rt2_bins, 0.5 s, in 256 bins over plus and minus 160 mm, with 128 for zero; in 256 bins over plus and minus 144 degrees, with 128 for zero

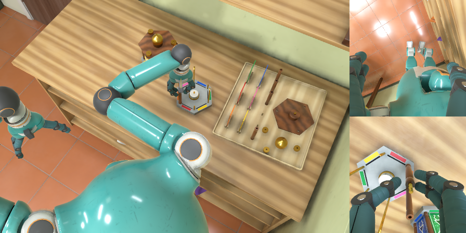R 391 -364 116, -1 4 -100, 44 90 3, 21, tips 0 -19 146, 12 19 147, -12 19 147. L 300 146 377, 0 0 -100, 0 -100 0, 126, tips 0 75 145, 12 -74 147, -12 -74 147. Base. Camera -225 -51 1257, 41 -19 -89, -47 -88 -3

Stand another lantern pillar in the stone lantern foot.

0 125 126 168 128 128 128 212 128 128 128 128 128 128 128 127 128 128 128 128 128 128 128 0 128 128 128 128 128 128 128 128 128 128 128 128
